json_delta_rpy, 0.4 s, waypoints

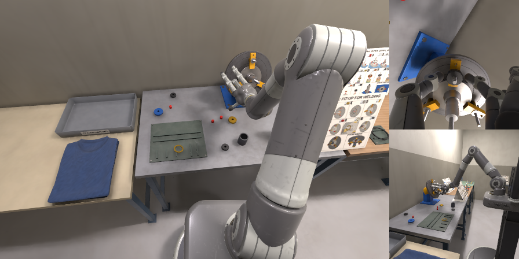R 758 -79 1044, 90 10 -43, 31 56 77, 49, tips 0 -37 176, 30 121 160, 0 35 178, -30 121 161. Base. Head 0 54. Camera 13 156 1693, 59 0 -81, 0 -100 0

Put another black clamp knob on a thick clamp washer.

{"arm": {"position": {"x": -30.7, "y": -1.9, "z": 11.1}, "rotation": {"roll": -2.8, "pitch": -0.4, "yaw": 1.7}, "grip": 0.34, "thumb": {"thumb_x": 0.0, "thumb_y": -2.0, "thumb_z": 0.0}, "index": {"index_x": 0.0, "index_y": 2.5, "index_z": -2.2}, "middle": {"middle_x": 0.0, "middle_y": 1.1, "middle_z": 0.0}, "ring": {"ring_x": 0.0, "ring_y": 5.2, "ring_z": -4.6}}}
